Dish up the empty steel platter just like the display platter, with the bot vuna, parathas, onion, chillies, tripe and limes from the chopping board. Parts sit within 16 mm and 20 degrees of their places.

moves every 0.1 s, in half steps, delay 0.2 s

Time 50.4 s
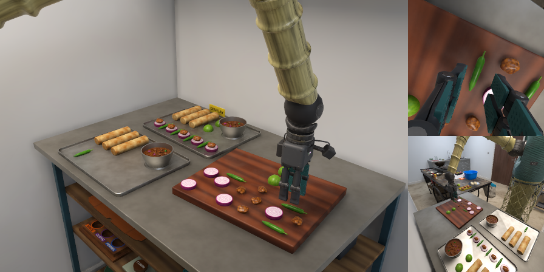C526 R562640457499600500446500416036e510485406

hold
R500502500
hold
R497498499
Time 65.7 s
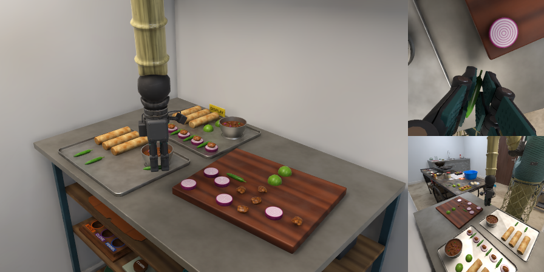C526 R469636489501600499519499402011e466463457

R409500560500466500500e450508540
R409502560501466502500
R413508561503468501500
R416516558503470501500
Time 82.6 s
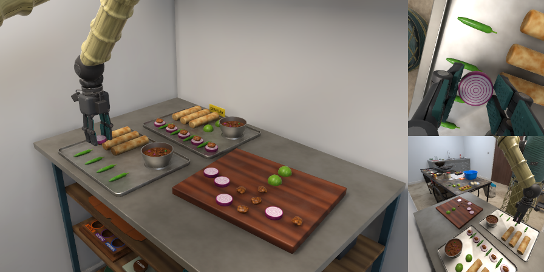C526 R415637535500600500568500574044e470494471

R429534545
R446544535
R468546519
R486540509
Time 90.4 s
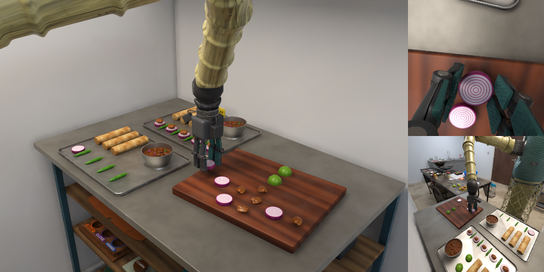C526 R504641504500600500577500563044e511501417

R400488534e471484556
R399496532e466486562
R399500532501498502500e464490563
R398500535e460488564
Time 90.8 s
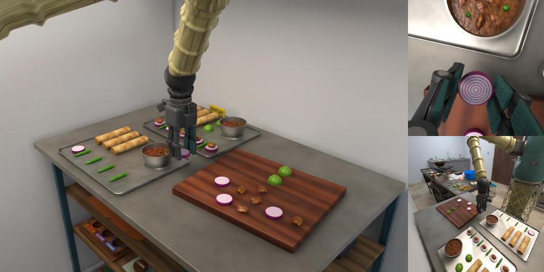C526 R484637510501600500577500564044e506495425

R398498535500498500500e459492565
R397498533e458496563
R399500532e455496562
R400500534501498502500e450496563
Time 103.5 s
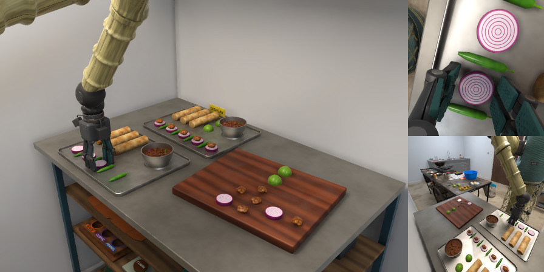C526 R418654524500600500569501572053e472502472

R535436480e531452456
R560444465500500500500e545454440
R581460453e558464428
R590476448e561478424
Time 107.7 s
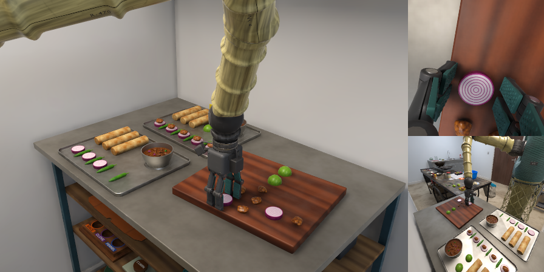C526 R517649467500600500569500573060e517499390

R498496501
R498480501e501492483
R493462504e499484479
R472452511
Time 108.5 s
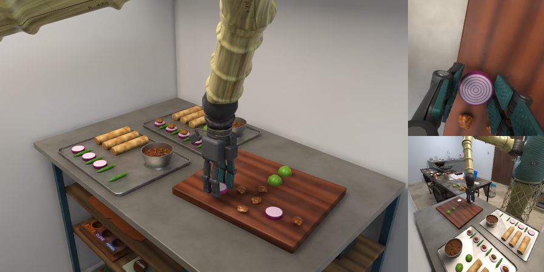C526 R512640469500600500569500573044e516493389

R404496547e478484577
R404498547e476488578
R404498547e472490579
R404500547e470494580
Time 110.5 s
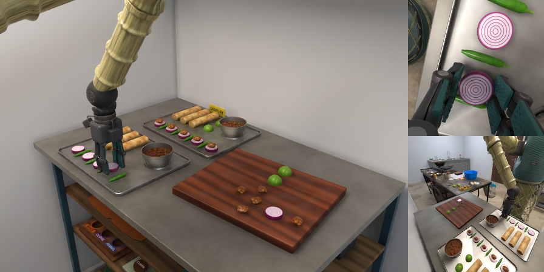C526 R431649510500600500569500572044e483496459

hold
R501500497
hold
hold
hold
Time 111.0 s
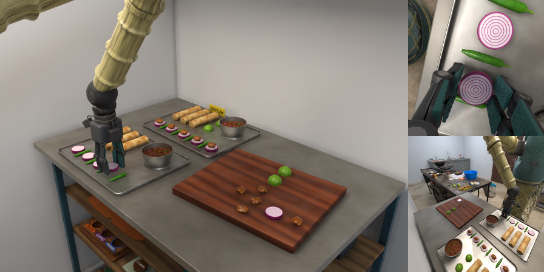C526 R431649510500600500569500572044e483496459

R501514502
R499526504
R499526504
R499518503500500500509
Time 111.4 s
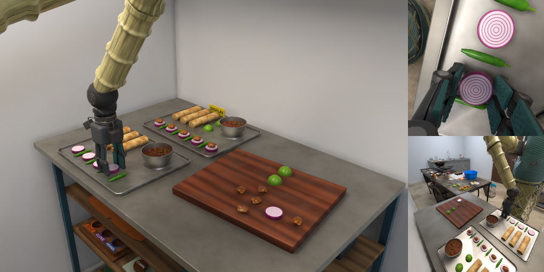C526 R431651510500600500569500572044e483497460

R500508500
hold
hold
R500498500
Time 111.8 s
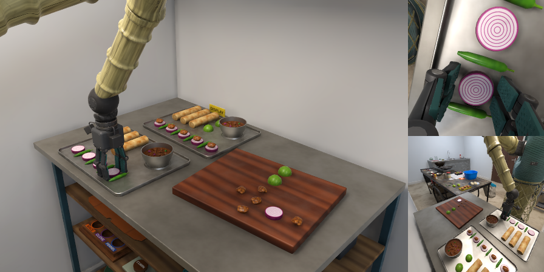C526 R431655511500600500569500572053e482500462

R500480500
R501460497500500500508e512472479
R516444490e521462463
R534438482e528454451
R560444471e539456434
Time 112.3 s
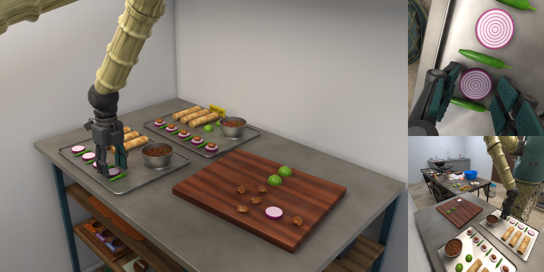C526 R432650510500600500569500572055e483497459

R580458462e551468419
R590476455e552482417
R594488453e550490418
R594496453e547496421
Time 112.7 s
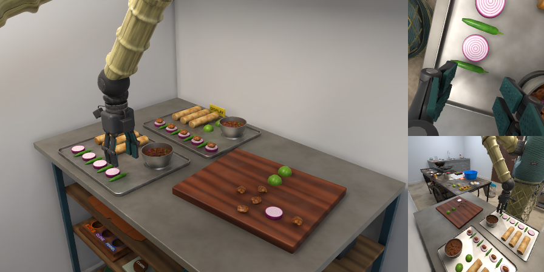C526 R444639504500600500569500572061e492488445

R594500453e543500422
R595500451e539502421
R596500453e536504420
R596500453e534506419
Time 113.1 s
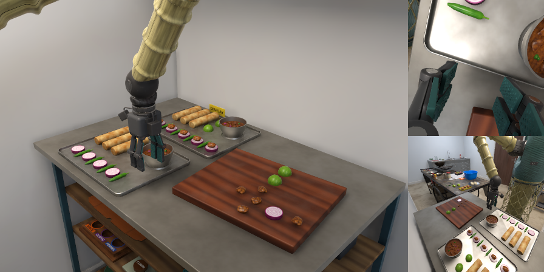C526 R465637494500600500569500572061e503487427

R594500453e531510422
R594498453e528508421
R594498453500498500500e524510422
R593502452e521514425
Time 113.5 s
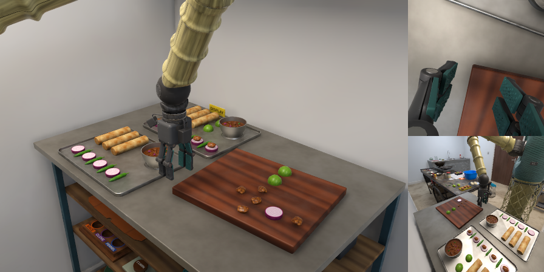C526 R486637483500600500569500572061e510488408

R596500453e517516427
R596500453e516516427
R594500453e513518432
R594500453e511520439
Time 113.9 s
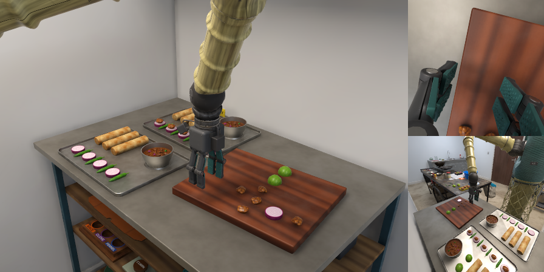C526 R508637472499600500569500573061e515491390

R594500453e509522440
R591502457e507522447
R583506459e506524462
R571512466e506524473
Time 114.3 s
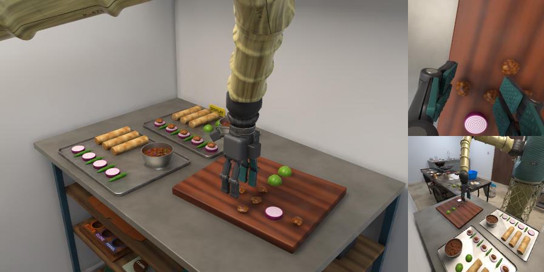C526 R529637462499600500569500573061e518496376

R556518473e505522484
R538522481e504520494
R520524489
R507514496
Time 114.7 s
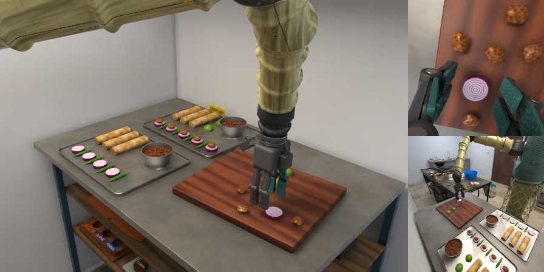C526 R546640454499600500569500573061e519502368

R500504500
hold
hold
hold
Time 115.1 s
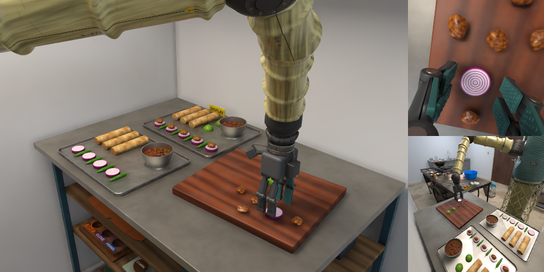C526 R549644452499600500569500573061e520504369

R498498501
R496498501
hold
hold
R498498501
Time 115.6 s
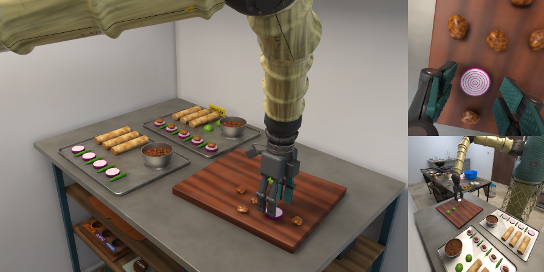C526 R548644452500600500569500573061e520504369

hold
R498500501
R499514498
R499526498
R500526500
R500518500
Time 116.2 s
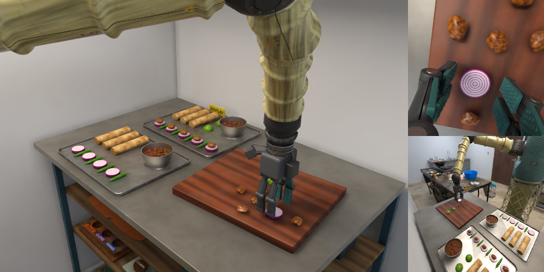C526 R548645452500600500569500573061e520504370

hold
hold
R498498501499500498482
R498500501
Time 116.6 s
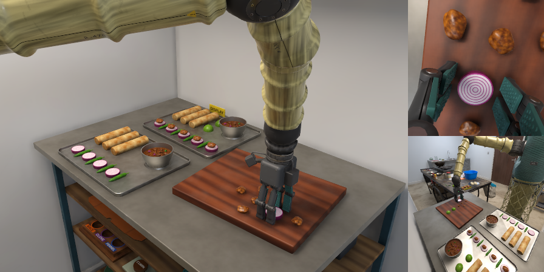C526 R548649452500600500569500573061e520506372

hold
hold
R497496499
R496480501
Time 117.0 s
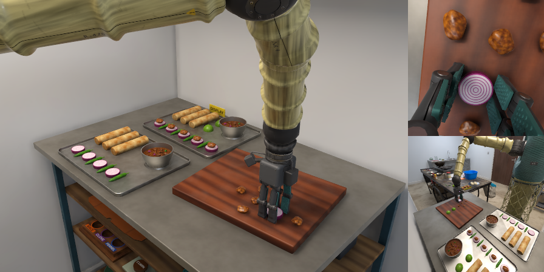C526 R548649452500600500569500573044e520506372

R491460505e497486478
R470450512e495476479
R444452521
R421464535
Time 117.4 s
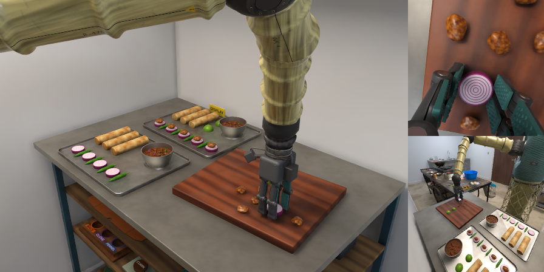C526 R548645453500600500569500573044e520504370

R405478543e492468539
R399488545500502500500e493476547
R396496543e491476556
R398498541501502502500e490478563
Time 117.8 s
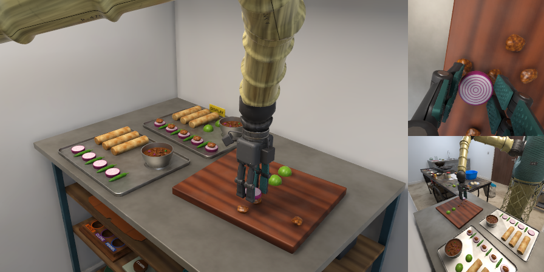C526 R532637459501600500569500573044e518496374

R398500543e487480568
R398500543499502503500e484482573
R399498545e483484573
R398498543500502500500e479486577
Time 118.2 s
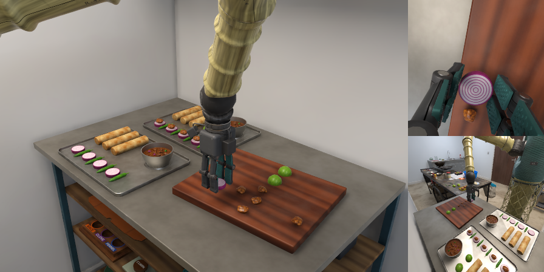C526 R509637469501600500570500572044e516491387

R398498543e478486577
R398498543e474490579
R398500543501502502500e470492580
R398500543e468494580
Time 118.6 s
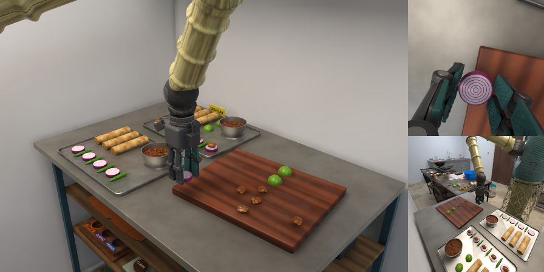C526 R487637478501600500571500571044e511487405

R400500542500502500500e464496582
R400506542e461502585
R402516542501502502500e459512586
R417532536e464524580
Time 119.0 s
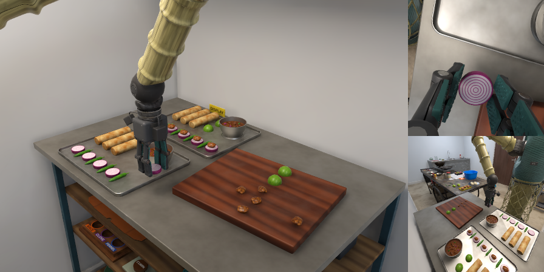C526 R465637488501600500572500570044e503485424

R434544529e469536570
R459546516e481538549
R483540506e491532528
R496524501e499516511
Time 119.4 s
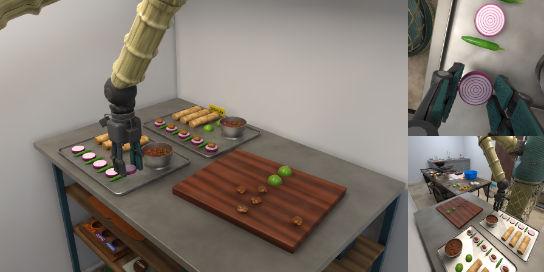C526 R446644496500600499572500569044e495490442

Re501506502
hold
hold
hold
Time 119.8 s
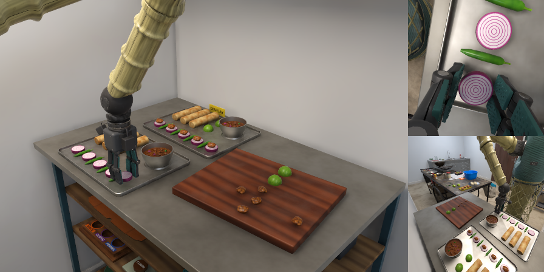C526 R444649497500600500572500569044e494494446

hold
hold
R502500499
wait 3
R498512501500502500500
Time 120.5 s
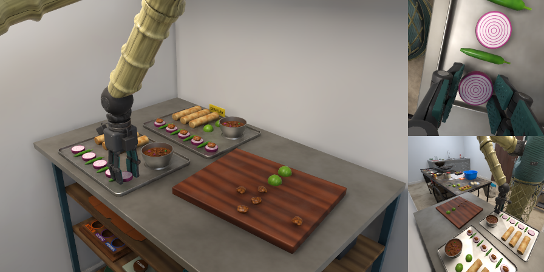C526 R444649497500600500572500569044e494494446

R498524501
R498526501
R501518502499500498509
hold
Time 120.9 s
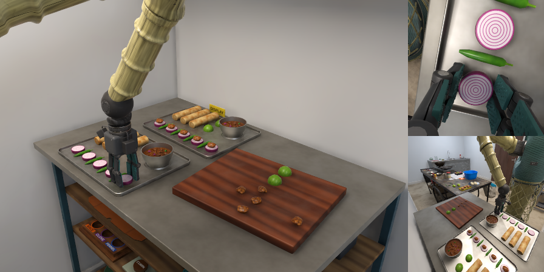C526 R444653497500600500573500568044e493496447

hold
R497500499
R499498498e506504494
R500482500
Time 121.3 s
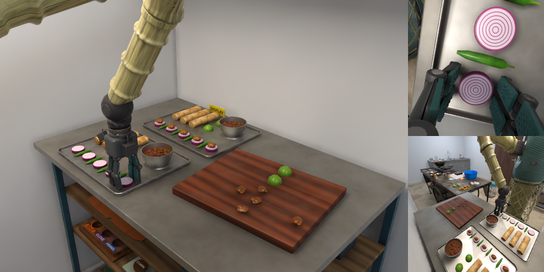C526 R444654497500600500573500568053e493498449

R502464499501500502492
R513446494
R528438484e519452449
R552444474500498500500e529458431
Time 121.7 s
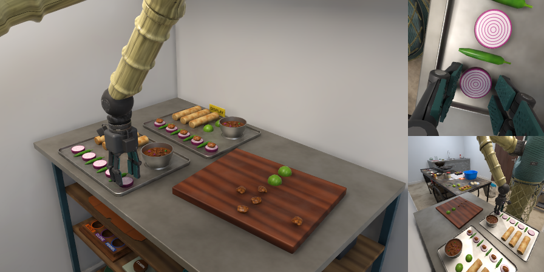C526 R445649497500600500573500568044e494495447

R574458464e536470420
R587474458500498500500e539482415
R588486455e539494415
R590496455499498498500e536500418
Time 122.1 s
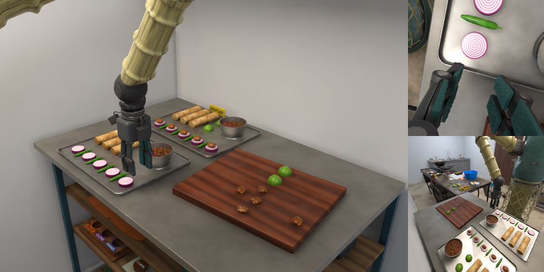C526 R458638490500600500572500569045e500486432

R591498457e531502424
R591500457e529504423
R590500455500498500500e526506421
R590500455e524510422
